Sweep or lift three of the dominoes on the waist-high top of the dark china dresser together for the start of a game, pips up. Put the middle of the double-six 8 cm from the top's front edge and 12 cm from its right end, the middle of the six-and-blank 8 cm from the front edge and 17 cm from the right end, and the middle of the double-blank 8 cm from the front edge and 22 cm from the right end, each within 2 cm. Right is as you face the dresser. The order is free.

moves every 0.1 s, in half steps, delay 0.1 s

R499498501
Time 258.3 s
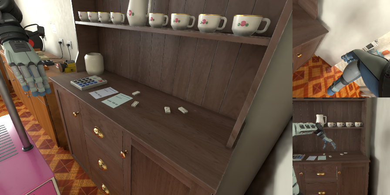C527 R431546348500600500576500435081t513490603i518589604m503590605r489590602l476588586e312502326

hold
Ri501500500r500491501l500498501
Rm501500500r500464495l502480506
Ri502500500m502500500r502446473l505455497
Rr502456456l506448473
Rl503467461
Rl502489470
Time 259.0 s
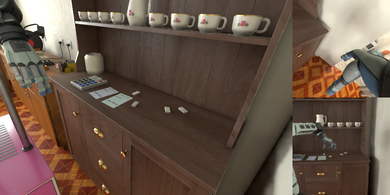C527 R431546348500600500576500435081t513490603i520589604m505590605r491536578l481543583e312502326

Rl500500486
Rt500501500i500499500m500499500r500501495l501501495
R504504507t500509501i500488501m500491500r500501496
R514510517500498500500t500511501i500485501m500488500
R526518533t500513501m500488500
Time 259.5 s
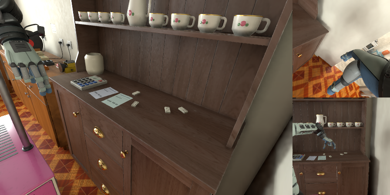C527 R432547349500600500576500435076t513494604i520582605m505585605r491534556l482533551e314502326

R539526549500496500500t500506500m500495500
R550534560500494500500t500505500i500497500m500495500
R558538569500492500500t500505500i500497500m500497500
R561540572500490500500t501517499i500492500m500492499r500500498l500500498
R561538572501490499500t500505500i500498500m500498500r500500499l500500499
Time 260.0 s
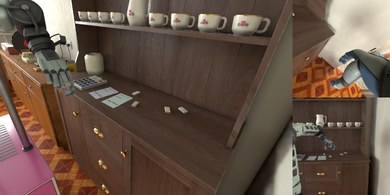C527 R443554361499600500579500438056t513505604i520572605m505575605r491534556l482533550e329501326

R561538572501490499500t501515498i500492499m500492499r500500498l500500499
R561538575499488499500t499496500i500501500m500498500r500500501l500500501
R559536573499488499500i500501500
R559536573501488499500
R561538572501488499500
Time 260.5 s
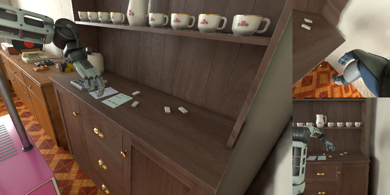C527 R461566383500600499585500448044t513512604i520568605m505568605r491534555l482533550e360505329

R561538572500488500500
R558536572500488500500
R559538573501488499500
R559538570501490499500
R561540572500490500500
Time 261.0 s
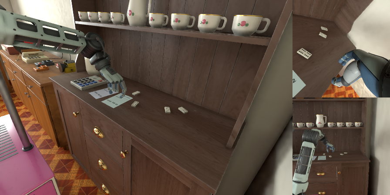C527 R478576403500600500590500457046t512510604i520569605m505569605r491534556l482533550e384515338

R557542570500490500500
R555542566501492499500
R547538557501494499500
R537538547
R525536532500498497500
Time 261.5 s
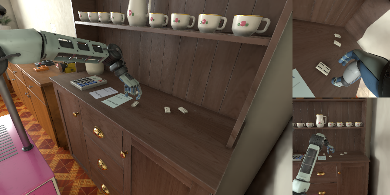C527 R493588420499600500593501464046t512510604i520569605m505569605r491534556l482533550e400529350

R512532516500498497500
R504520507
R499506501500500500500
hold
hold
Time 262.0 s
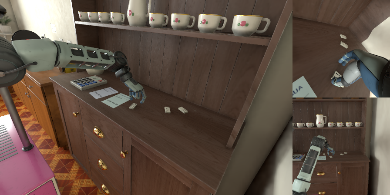C527 R496594424500600500594500465046t512510604i520569605m505569605r491534556l482533550e403531352

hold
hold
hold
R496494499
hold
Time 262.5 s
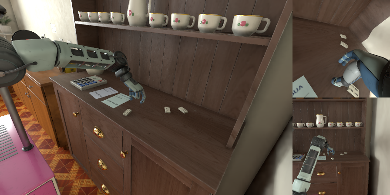C527 R496594424500600500594500465046t512510604i520569605m505569605r491534556l482533550e403531352

hold
hold
R496484496
R493474487
R484474469
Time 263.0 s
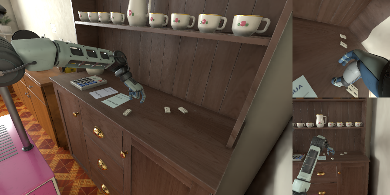C527 R495593423500600500594500465046t512510604i520569605m505569605r491534556l482533550e402531352

R473482451500502500500
R464490437500504500500e463460453
R463496433500506500500e461460451
R467504437
R473510451500502500500
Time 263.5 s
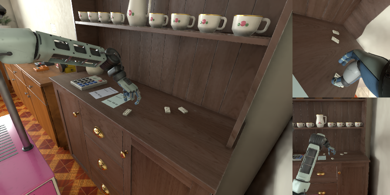C527 R488590408500600500592500462046t512510604i520569605m505569605r491534556l482533550e392520340

R482518470
R490520484
hold
R499502499
hold
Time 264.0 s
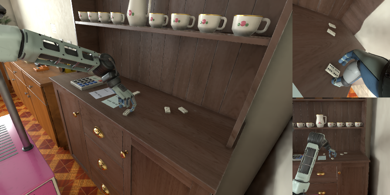C527 R485594402500600500592500461046t512510604i520569605m505569605r491534556l482533550e390518338

R497498500
hold
hold
R499498501
hold
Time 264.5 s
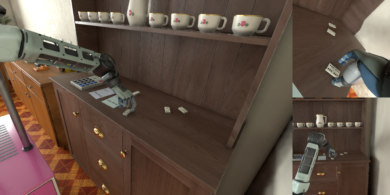C527 R485594402500600500592500461046t512510604i520569605m505569605r491534556l482533550e390518338

R499498501
hold
hold
hold
R496502501
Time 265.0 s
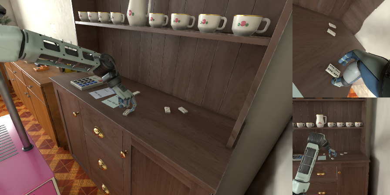C527 R485594403500600500592500461046t512510604i520569605m505569605r491534556l482533550e390518338

R496508501500502500500
R496510501
R496508501
R496508501
R497508500
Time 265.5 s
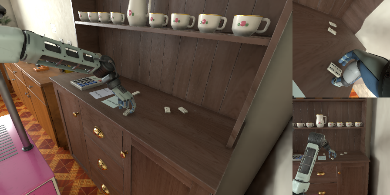C527 R484596403500600500592500461046t512510604i520569605m505569605r491534556l482533550e390519338

R499508501
R499508501
R497510500
R497510500
R497508500
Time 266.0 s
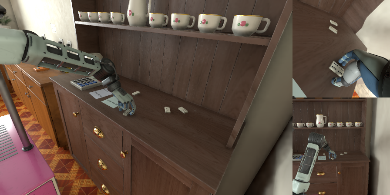C527 R484599403500600500592500461046t512510604i520569605m505569605r491534556l482533550e391519339

R497506500
R497498500
hold
hold
hold
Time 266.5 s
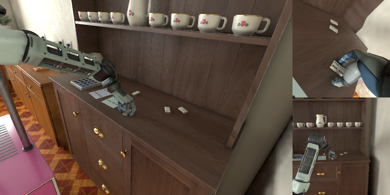C527 R484600403500600500592500461046t512510604i520569605m505569605r491534556l482533550e391519339

hold
hold
Rt500502500i500499500
R497500500t501508500i500496500m500497500r500500499l500500499
Rt501514499i500494500m500494500r500500497l500500498
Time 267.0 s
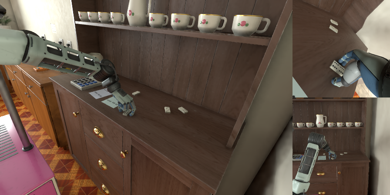C527 R484600403500600500592500461046t512511604i520569605m505569605r491534555l482533550e391519339

Rt501516498i499492499m500493499l501500498
R500494500t501515497i499492499m500493499l501500498
R500486500t501511498i499491499m500493499r500500498l501501498
R497476500t500507498i500493499m500494499r500500498
R497472500t500507498i500494499m500494499r500500498l500500498
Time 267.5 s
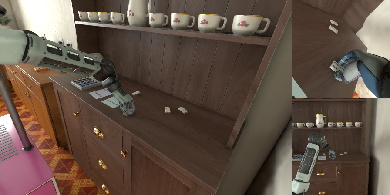C527 R485599403500600500592500461021t514527602i519560605m505560604r492534552l482534547e391519339

R497474500t500509498i500494499r500500498l500500498
R499480499m500495499r500500498
R497488500t501510497i500494499m500495499r500501498l500500498
R499494501t501511497m500494499r500501498
Rl500501498
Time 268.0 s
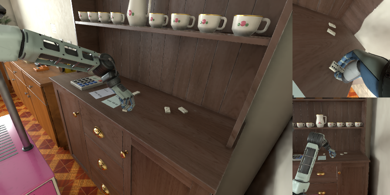C527 R484594403500600500592500461020t513526603i520558605m505558604r492534549l482534544e389518338

hold
R499498499i499493499m499493498r500501499
R507494490t500504499i499496500m500496499
R520492481t499490504i501502502m500500502r500499508l501498507
R517492483t499492503i501503501m500502502r500499508
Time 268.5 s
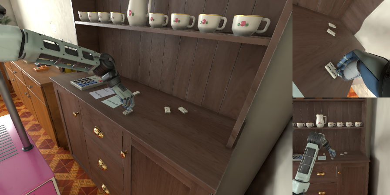C527 R486593402500600500592500461002t514537601i519551604m505551603r492535548l482535543e390518338

Rt499490503i501502501m500502502r500498504l501498504
Rr500500502l500500502
Rt500495501i500501500m500502500
R494500506500510500500t500488500i500510500m500510500
R491504511500524500500t500493500i500507500m500507500
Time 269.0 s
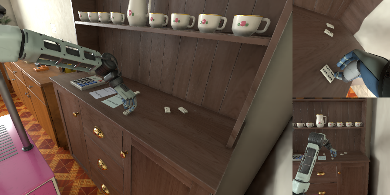C527 R488593400500600500592500461015t513526604i520554605m505553605r492533555l482533549e390519337

R488506517500530500500t500492500i500508500m500508500
R488504514500530500500t500491500i500508500m500509500
R491502511500522500500
Rm500505500
Ri500502500
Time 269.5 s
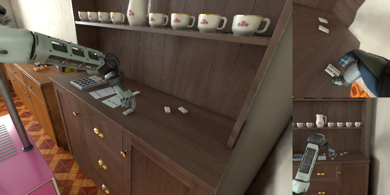C527 R486594403500600500580500441042t513512604i520567605m505567605r492534555l482533550e393521344

hold
hold
R496502501
R496510501
R496514501500498497500
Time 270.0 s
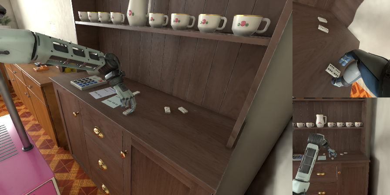C527 R485595404500600500580500440046t513510604i520568605m505569605r492534555l482533550e393522344

R499516501t500503500i500498500m500498500
R497514500500500500500t500505500
R497512500t500501500i500499500m500499500
R496508501t500504500i500498500m500498500
Rt500499500i500499500m500499500
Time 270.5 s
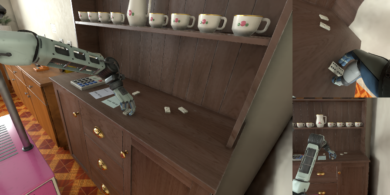C527 R485599404500600500580500440041t513513604i520567605m505567605r492534555l482533550e394522344

R499500501
Rt500501500i500498500m500498500
Rt500510500i500490500m500490500
Rt500512500i500488500m500488500
Rt500508500i500492500m500491500
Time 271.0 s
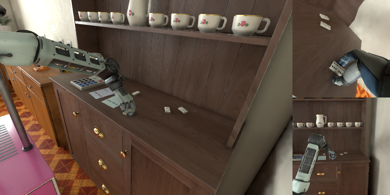C527 R485600404500600500580500441031t513517605i520561606m505561605r492534555l482533550e394522345

Rt500506499i499497499m500498499
Rt501512497i499495498m500496498r500500498l500500498
Rt501515496i499493498m500494498
R499494499m500494498r500500497
R499488499i499493498m500494498l501500498
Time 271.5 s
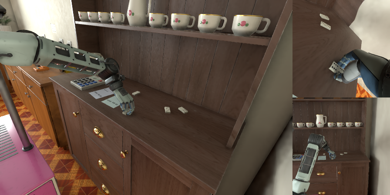C527 R485600404500600500580500441020t513523604i520555605m505556605r492534554l482533548e394522345

R497478500t501514496i499492498m500493497r500500498
R497470500m500493498r500500498l501500498
R497472500i499493498r500500498l500500498
R497478500
R497486500r500500498l500500498
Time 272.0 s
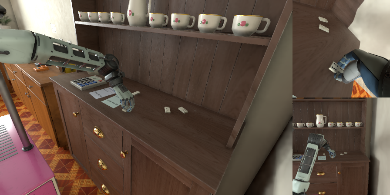C527 R485595404500600500580500440019t513523604i520555605m506555605r492534550l483533545e392521344

hold
hold
R509494492r500501499l500501499
R522490479
R539490463
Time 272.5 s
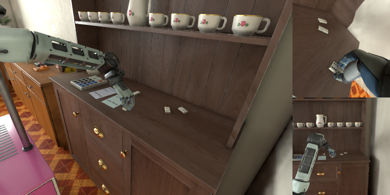C527 R486593403500600500580500441019t513523604i519555605m506555605r492534549l482533544e392521344

R553490449
R565492438500502500500r499501499l500501499
R571492432e536520474
R575494431499504499500e539524474
R576494429
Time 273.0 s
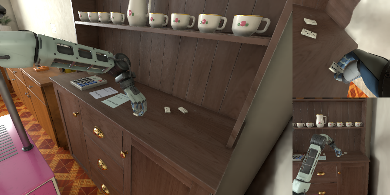C527 R504591387500600500580500440019t513523604i519555605m506555605r491535547l482535543e401526338

R573496432500502500500
R573496429500504500500
R576496429
R573496432500502497500
R573500432500504497500
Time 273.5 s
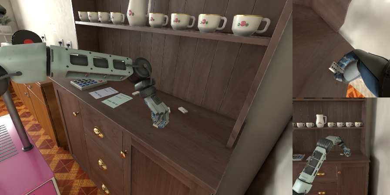C527 R525591369500600500578500437019t513523604i519555605m506555605r491535547l482535543e412535333

R573502432
R572506433500502500500
R563510439500502500500e551560484
R550520451
R536526465
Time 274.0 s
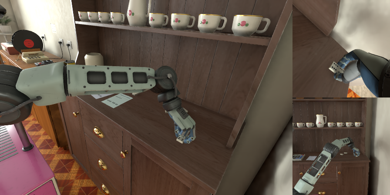C527 R544594351500600500576500435019t513523604i519555605m506555605r491535547l482535543e425550329

R519526482
R506524492
R499514499
R500504500t501511497i500495499m499495498r500501500
R499498501t500504499i500498499m500498499
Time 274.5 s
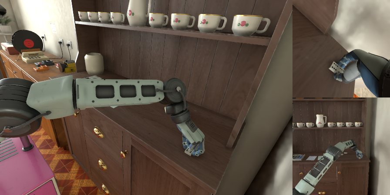C527 R548600348500600500576500435019t513523604i520555605m506555605r491535547l482535543e427553329

Rt500499500i500501500m500501500r500499500
Rt500498500i500502500m500502500r500499500
Rt500497500i500503500m500503500
hold
hold
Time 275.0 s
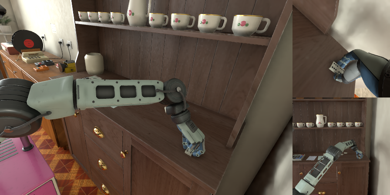C527 R548600348500600500576500435024t512521604i520558605m505558605r492535547l482535542e427553329

Rt500498500
Rt500495500i500502500m500503500r500500501l500500501
R497494500t501494500i500503500r500499503l501498502
R497490500l500499503
R497490500t500498500r500499505l501498504
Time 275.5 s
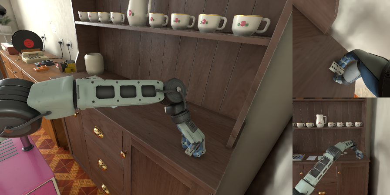C527 R548600348500600500576500435031t512517604i520560605m506561605r492534548l482534543e427553329

Rt500501500r500500504l500499505
hold
Rr500500502
R497494500t500500501i500501500m500501500r500500502
R497480503l500500501
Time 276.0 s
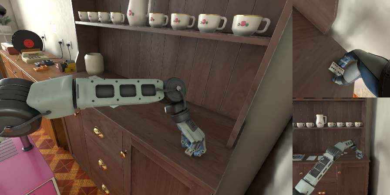C527 R548599348500600500576500435033t513516604i520562605m506562605r492534554l482532549e427553329

R500466508
R504460530497490497500
R507460554494478494500m500499500
R511466578492466489500
R514478595492458486500t500503499i500497500m500497500
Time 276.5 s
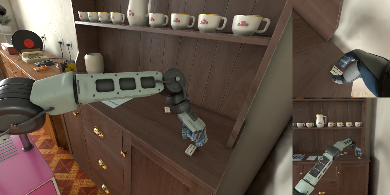C527 R550592354502600498581497441034t513516605i520563605m506563605r492534555l482532550e427553333

R515486599492450483500t500506499i500499500m500498500
R514490598493446479500t500504499i500498500m500497500
R512492594496446479500t500501500i500500501m500499500e494490494
R512496591498446480500t500505499i500497500m500497499r500500499l501501499e502502490
R514500589499446479500t500503500i500495500m500495500r500500501l501500500e509512492
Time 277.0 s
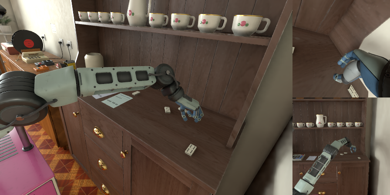C527 R555588382522598497597478489027t513520604i520561606m506559605r492534555l482532550e426552337

R514500592502448479500i500494499r500500501
R515502591505454482500t500502501i500495500r500500501
R514504584505460485500t500501500i500499500
R511508575503468489500t500507499i499497500m500497499r500500498l500501499
R510508562503478492500t500501500i500499500m500499500r500500499l500501500
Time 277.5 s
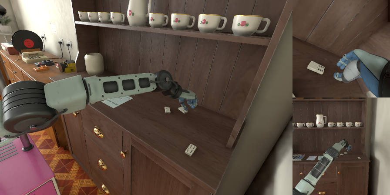C527 R560590407536593511588462529017t513524604i520555605m506554605r492534556l483532550e431561339

R506514544503488494500t500506499i500497499m500497499r500500499l500500499
R502516526t499498501i500500501m500501501r500500501l500500501
R500508511i500501500
hold
Rt500498500
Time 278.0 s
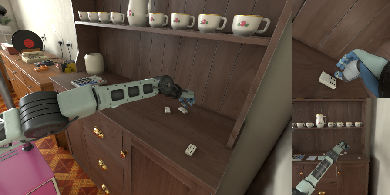C527 R561593415538591515584459535014t513526605i520553605m506553605r492534556l482533550e433567343

hold
hold
hold
hold
R496496499
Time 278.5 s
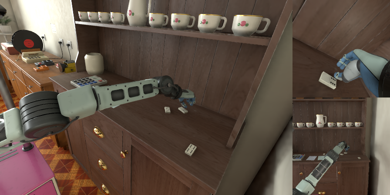C527 R561593415538591515584459535016t512525604i520554605m506554606r492534556l482533550e433567343

hold
hold
hold
R493502501
R490510501
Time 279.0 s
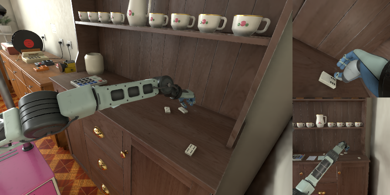C527 R561593415538591515585459535016t512525604i520554605m506554606r492534556l482533550e433566342

R490510501
R492510500
R494506500
R496504501
R496504501
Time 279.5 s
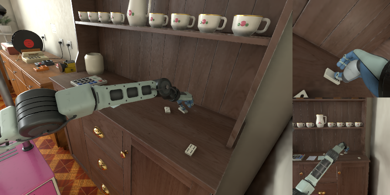C527 R560596415538591515584459535015t513526604i520554605m506554606r492534556l482533550e432564341

R497504500
R496502490t500496501
R492502480
R488502464t499494502
R485500453t499493502
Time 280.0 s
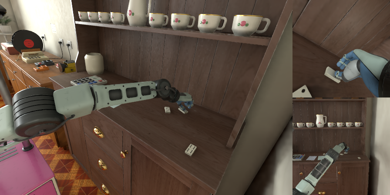C527 R559597413538591515584459535012t514529603i520554605m506554606r492534556l482533550e431560337

R480500442t498492502e486464445
R477502433t498491502e483462439
R477502427t498490502e477458442
R476502426t497490502
R475502425t497489502
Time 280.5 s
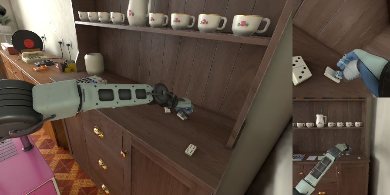C527 R554597399538591516584459535012t514529604i520554605m506554606r492534556l482533550e427552326

R475502425500500503500
R475504425t496489501
R475504425t496488501
R475504425
R477504427
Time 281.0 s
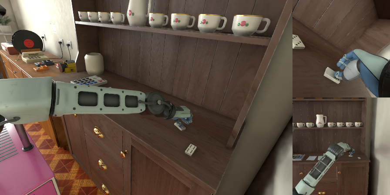C527 R548596379537591516585460534014t513527604i520554605m506554606r492534556l482533550e419542312

R479504435t497489502
R481504443
R483504450
R487506460t496489501
R491506467
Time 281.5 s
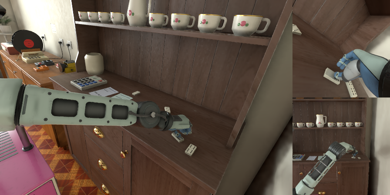C527 R543596363537591516585460535015t513526605i520554605m506554606r492534556l482533550e413537300

R492506477
R495504486t497489501
R499502496
R500496497t499490501
R499490499t500491501
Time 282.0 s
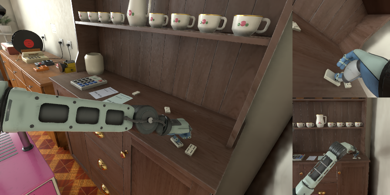C527 R541596358537592516585460535018t510523604i520554605m506554606r492534556l482533550e411537296

R500484500t501493501
R499480501t501498501
R497484500t502507500
Rt502509499
Rt502508499
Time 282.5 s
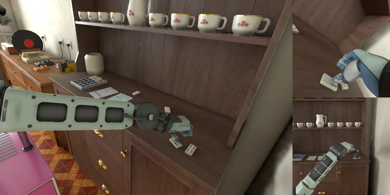C527 R541593358537592516585460535022t511519606i520554605m506554606r492534556l482533550e411537295

hold
hold
hold
R499498501
R500498503
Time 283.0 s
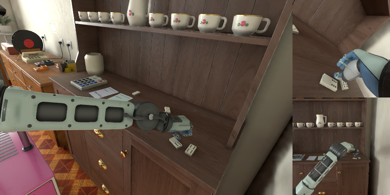C527 R541593358537592516585460535017t513525605i520554605m506554606r492534556l482533550e411537295

hold
hold
hold
R493488510t500497500i500504501m500504500
R488480522t500496500e494492508
